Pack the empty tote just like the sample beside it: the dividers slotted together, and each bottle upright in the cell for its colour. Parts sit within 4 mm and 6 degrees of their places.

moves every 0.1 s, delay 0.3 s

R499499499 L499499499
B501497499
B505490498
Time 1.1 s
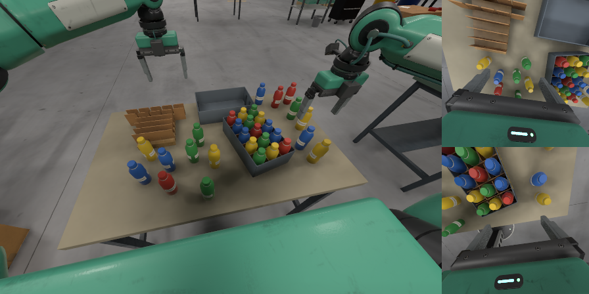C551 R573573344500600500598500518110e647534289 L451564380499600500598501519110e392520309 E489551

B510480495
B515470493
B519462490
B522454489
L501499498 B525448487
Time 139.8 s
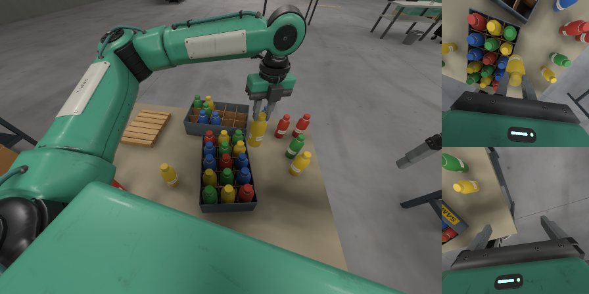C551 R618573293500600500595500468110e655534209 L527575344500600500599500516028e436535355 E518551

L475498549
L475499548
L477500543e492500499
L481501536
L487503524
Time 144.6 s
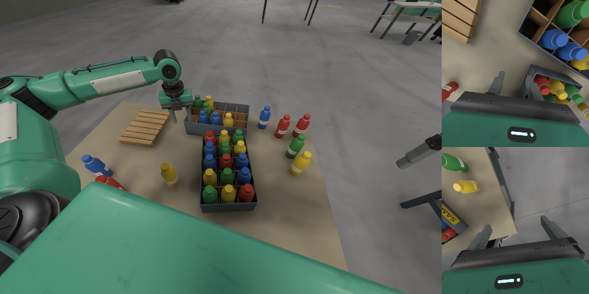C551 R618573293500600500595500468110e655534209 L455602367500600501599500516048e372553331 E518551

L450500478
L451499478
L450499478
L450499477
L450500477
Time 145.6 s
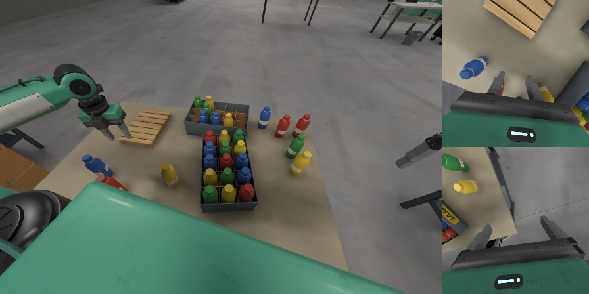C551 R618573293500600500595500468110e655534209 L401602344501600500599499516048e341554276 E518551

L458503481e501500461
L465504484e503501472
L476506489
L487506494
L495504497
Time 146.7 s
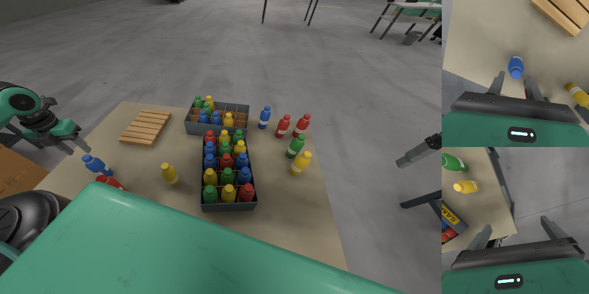C551 R618573294500600500595500468110e655533209 L371605331500600500599500516048e340555244 E518551

L501499499
hold
L501499499
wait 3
L502506496
L503513493500500501500
L502517494
L501518497
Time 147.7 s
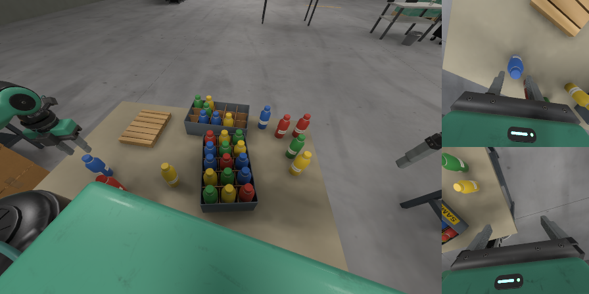C551 R618573294500600500595500468110e655534209 L371605331500600500599500516048e340555244 E518551

L500515499
L500509500
L500504499
Le499503500
hold
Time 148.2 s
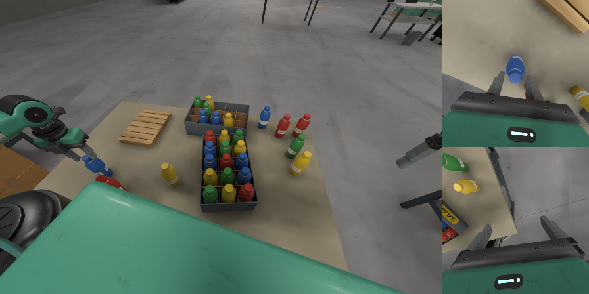C551 R618573294500600500595500468110e655534209 L372614330500600500599500516048e340554243 E518551

L500499499500500500460
L500499499500500500460
L500499499500500500460
hold
hold
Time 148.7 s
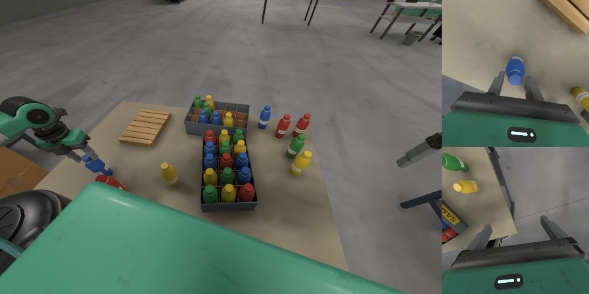C551 R618572294500600500595500468110e655533209 L372615329500600500599500516041e340554243 E518551

hold
L500487499
L502474501
L509461505e498503510
L517454511e497505524
L526455519
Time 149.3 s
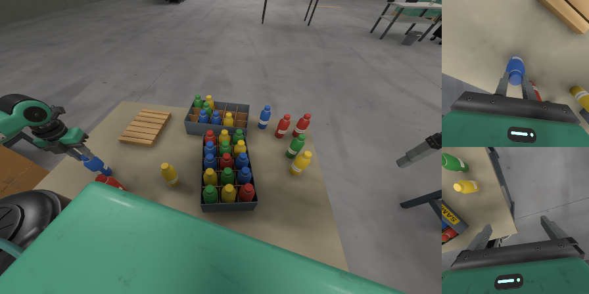C551 R618572294500600500595500468110e655533209 L372611329500600500599500516028e340554242 E518551

L532462524
L537470527
L540474528
L542478530
L542481531
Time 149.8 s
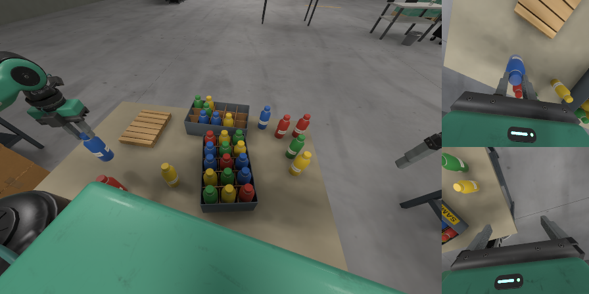C551 R618573294500600500595500468110e655534209 L385591339499600500599501516028e339555258 E518551

L543485531
L544487531501500499500
L544489531
L543489531
L543491532500500500500e530493550
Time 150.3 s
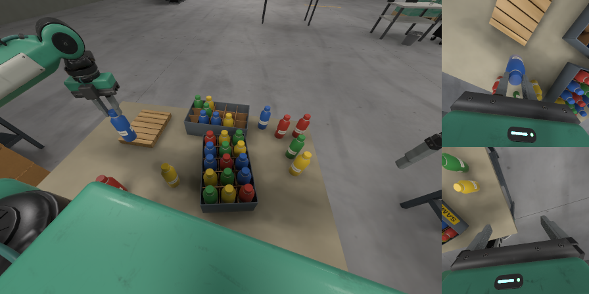C551 R618573293500600500595500468110e655534209 L407581356499600500599501516028e344553289 E518551

L544492532
L544492532
L544494532
L544495532
L544496532
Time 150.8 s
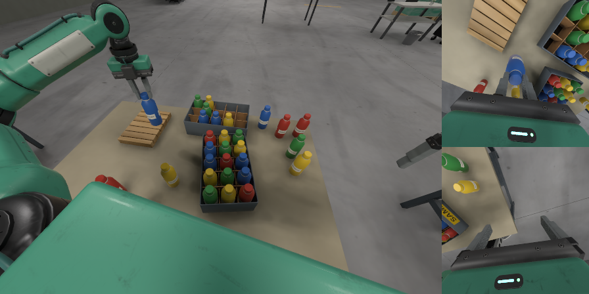C551 R618572293500600500595500468110e655534209 L431576373499600499599501516028e359549317 E518551

L544496533
L544497532
L544498532e547493529
L544498533e549491526
L543498533
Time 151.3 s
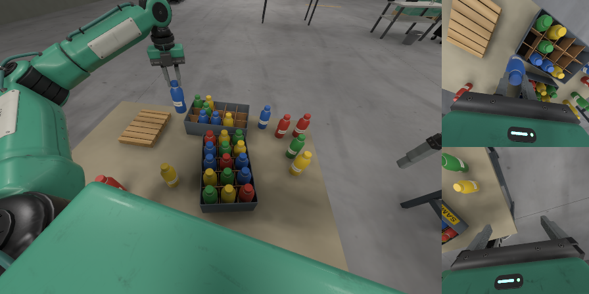C551 R618572293500600500595500468110e655534209 L455574391499600500599501516028e380547337 E518551

L543499532501500499500
L543499533
L542499532
L537500528
L530501523
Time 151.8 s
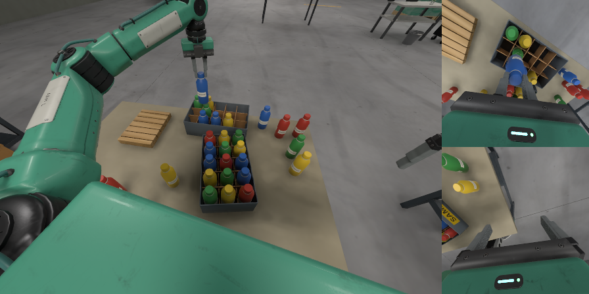C551 R618573293500600500595500468110e655534208 L479574409500600499599500516028e407544351 E518551

L519502516
L510503510
L503502505
L499500501500500500500
hold
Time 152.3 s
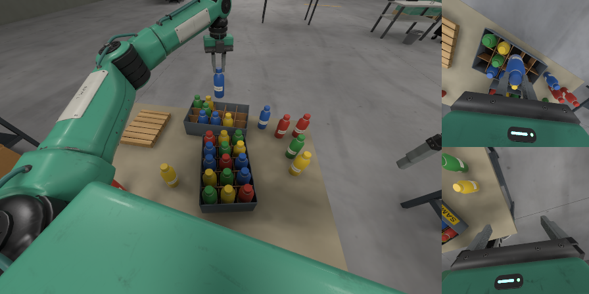C551 R618573293500600500595500468110e654534208 L496576421500600500599500516028e432542355 E518551

hold
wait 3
L497498499
hold
hold
hold
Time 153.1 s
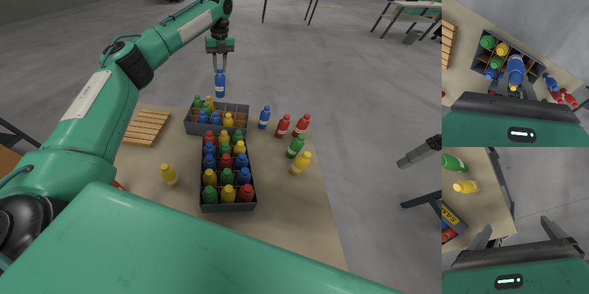C551 R618573293500600500595500468110e655534208 L496576422500600500599500516028e434542356 E518551

L499512497e498504500
L498527496e494512501
L498537498e495519501
L498540500e498523501
L499544499e497523500
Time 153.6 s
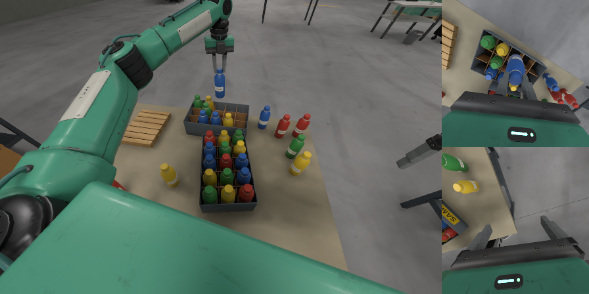C551 R618573293500600500595500468110e655534208 L496578422500600500599500516028e433543356 E518551

L499545498e499523500
L499539499e501519500
L499533499
L499521499
L498512499
